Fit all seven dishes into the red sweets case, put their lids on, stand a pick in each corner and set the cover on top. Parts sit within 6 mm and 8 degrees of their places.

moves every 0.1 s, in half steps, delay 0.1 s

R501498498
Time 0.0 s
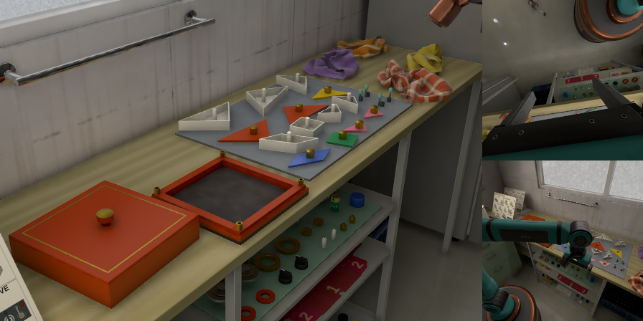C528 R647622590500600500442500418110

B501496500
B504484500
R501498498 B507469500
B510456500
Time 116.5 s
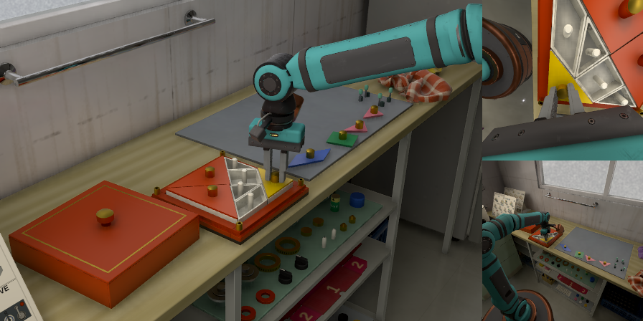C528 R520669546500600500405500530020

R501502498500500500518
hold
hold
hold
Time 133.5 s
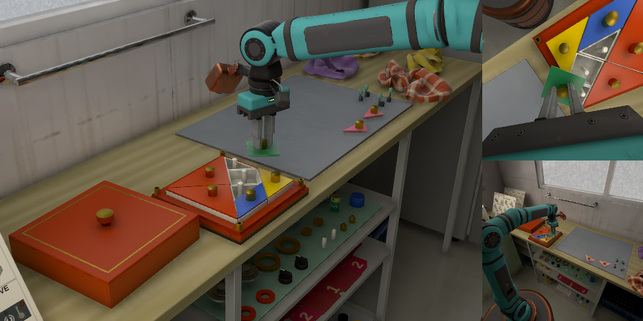C528 R510656559500600500422500437020

R460522461
R477524479497494501500
R492520489
R499514497
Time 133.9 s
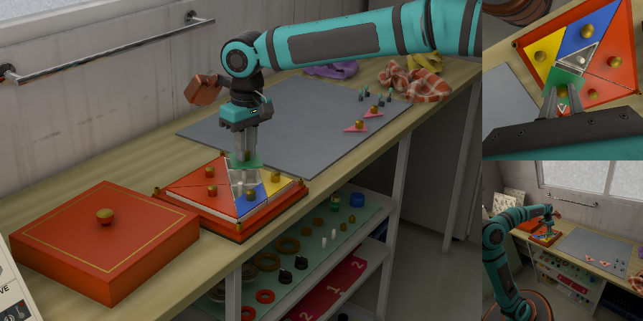C528 R503659553500600500425500433020

R501510498500500500500
hold
hold
hold
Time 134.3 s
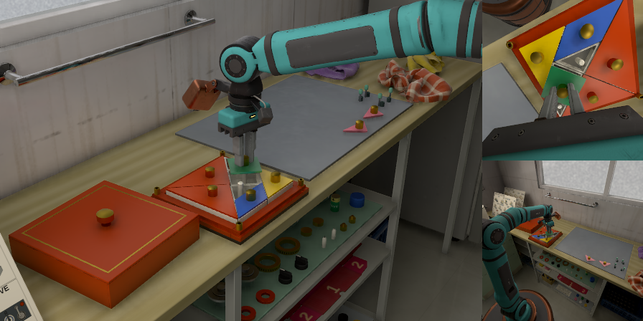C528 R503662552500600500426500433020

hold
R503498499
R503502499
R502508501
R502516501
R502522501
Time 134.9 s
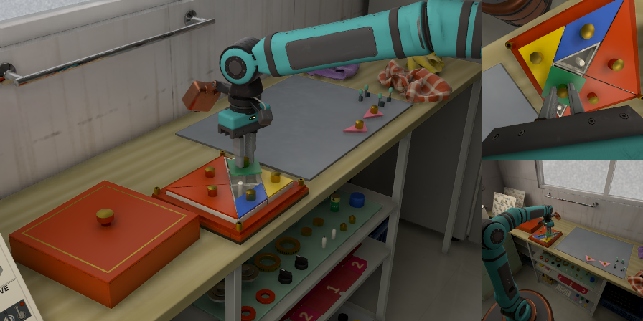C528 R503663552500600500426500433020

R503524499
R503524499
R503518499
R503514499
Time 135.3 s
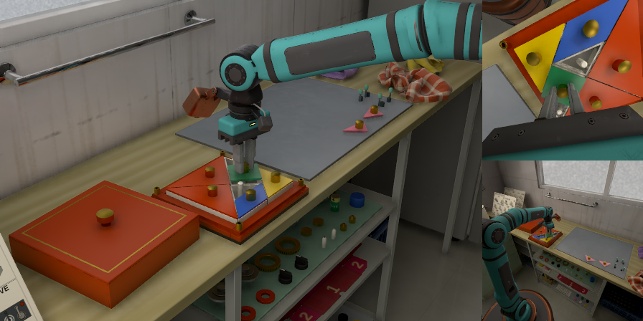C528 R503667553500600500426500433020

hold
hold
R500500500500500500518
hold
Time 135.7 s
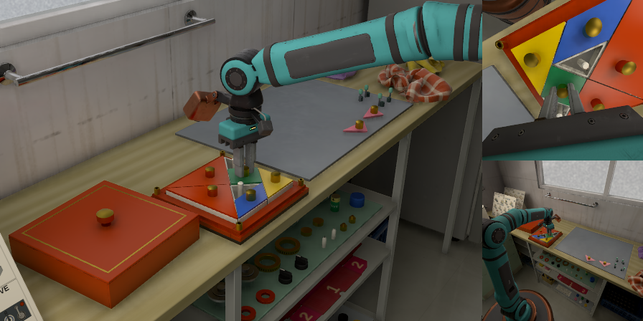C528 R503668553500600500426500433022

hold
R503498499
hold
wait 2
R503496499
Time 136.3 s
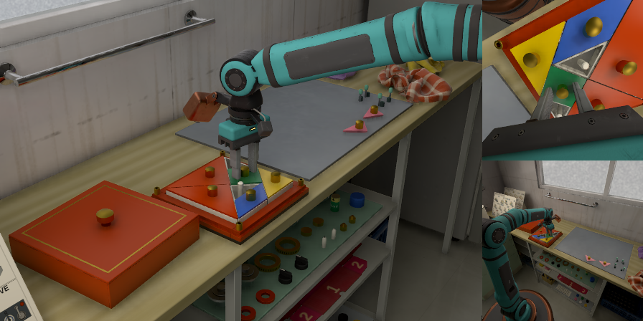C528 R503669553500600500426500433038

R503490499
R501480498
R500468500
R504458502
R511456508
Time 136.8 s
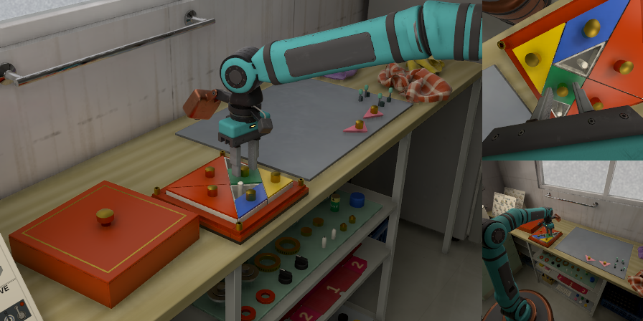C528 R503666552500600500426500433038

R522460518
R542470540
R564482563
R585490583500502500500
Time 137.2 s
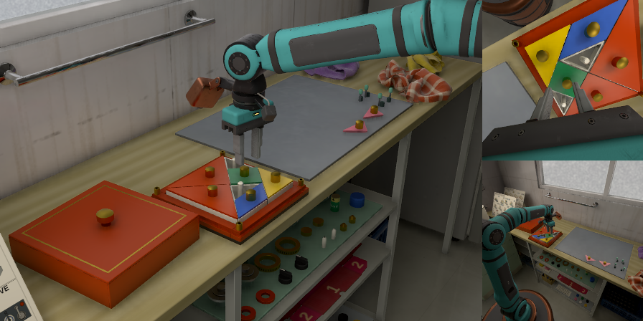C528 R507660556500600500426500433038

R601496596
R607498601
R611498603
R611498606
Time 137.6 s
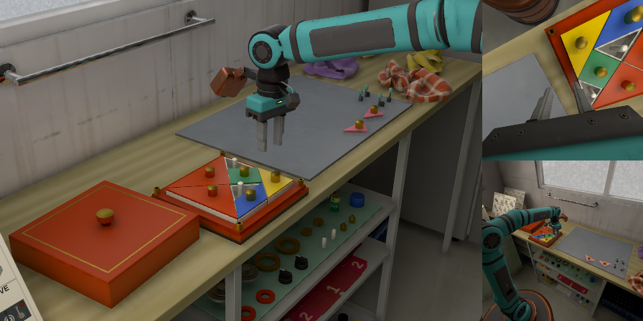C528 R522660572500600499425499434038

R611498606
R611498606
R611498606503502499500
R611498606
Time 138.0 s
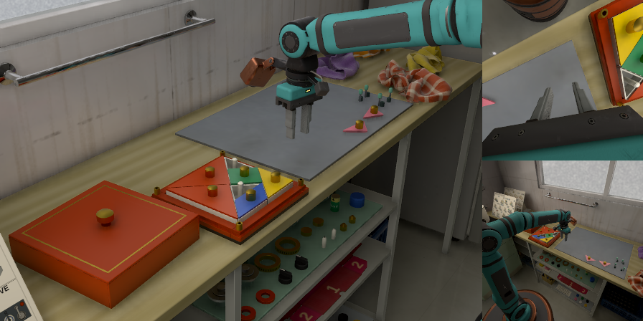C528 R539660589500600499425499434038

R611498606
R611498608
R611500608
R611506606501502498500
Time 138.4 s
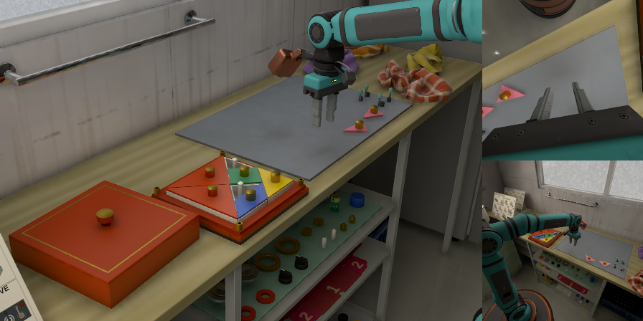C528 R557660606499600499425499434038

R611512603
R604522598
R591528589
R569530566
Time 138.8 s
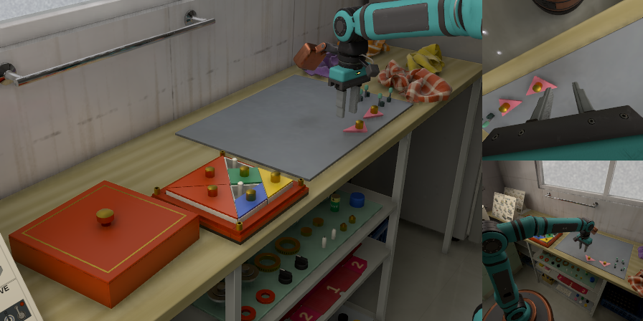C528 R573662623500600499424499435038

R545530544
R525524522
R511516508
R505510503
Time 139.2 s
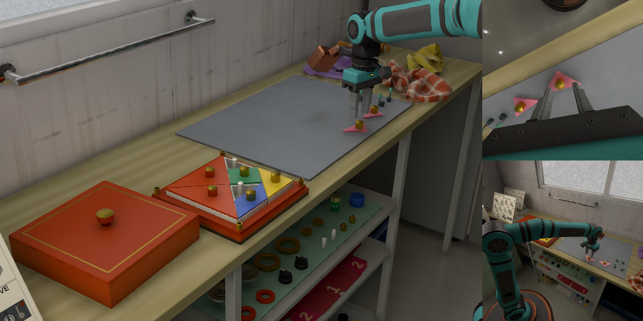C528 R581667631500600499424500435038

hold
R501502498
hold
hold
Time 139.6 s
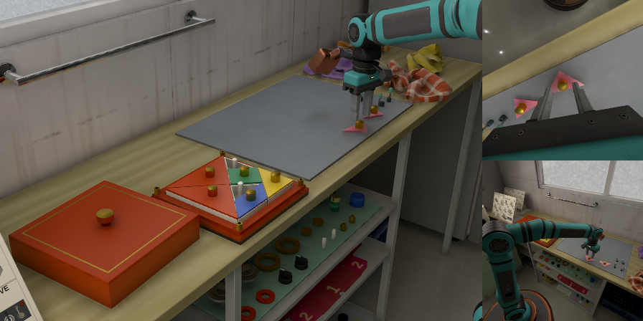C528 R581668631500600500424500435038

hold
R499498497
R499506497
R499516497
R501524498
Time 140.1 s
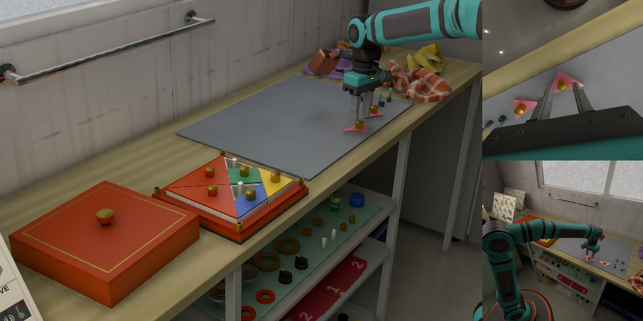C528 R581669631500600500424500435038

R501528498
R501524498
R501518498
R500510496
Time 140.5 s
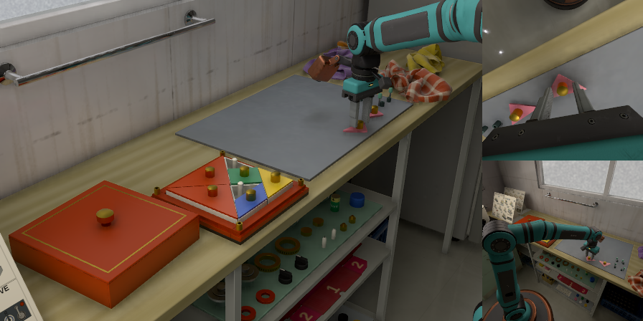C528 R581673631500600500424500435038

R500506496500500500462
hold
R501498498
hold
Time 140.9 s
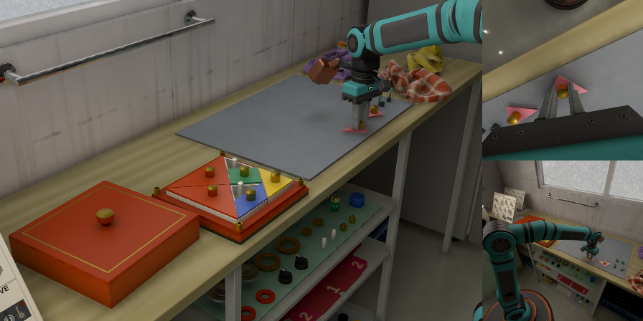C528 R581675631500600500424500435020

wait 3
R499490497
R499478497
R496462495500502500500
R488446489500506500500
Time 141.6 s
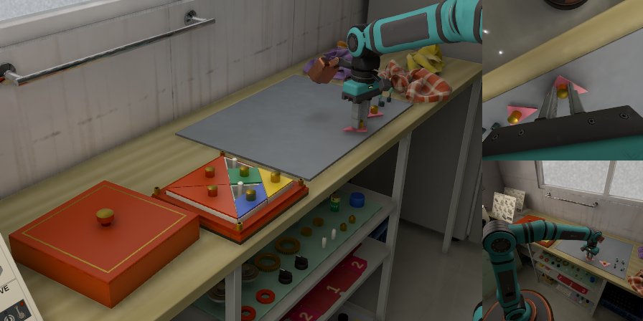C528 R581673631500600500424500435020

R472436476500514500500
R452430461500524500500
R430430443502534501500
R414438432500542500500
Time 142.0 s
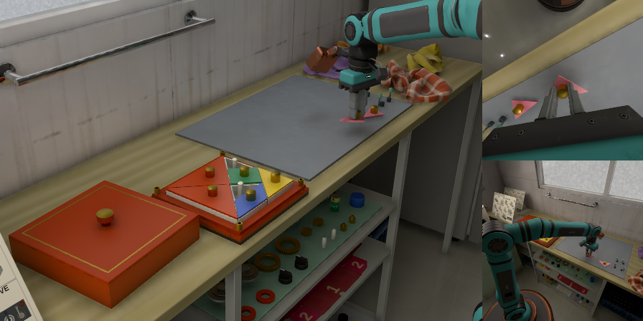C528 R576664627500600500419500442020

R405452423500546500500
R400470423499548502500
R400482420499548502500
R400490420499548502500
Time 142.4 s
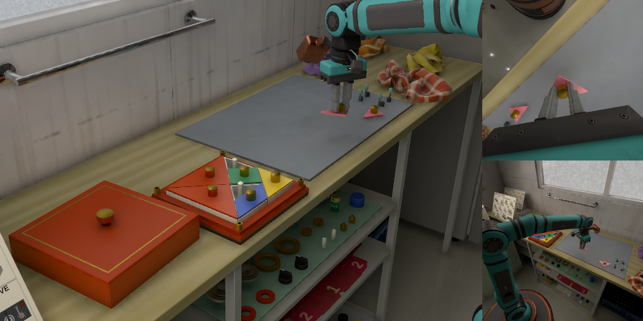C528 R561657615500600500407500464020

R400494420500550500500
R400496420500550500500
R398498419500550500500
R398498419499548502500
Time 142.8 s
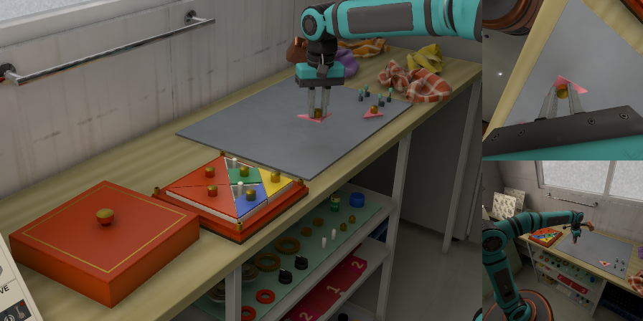C528 R545656603500600500400500491020

R398498419499548502500
R400498420499550502500
R400496420500550500500
R400496420500550500500
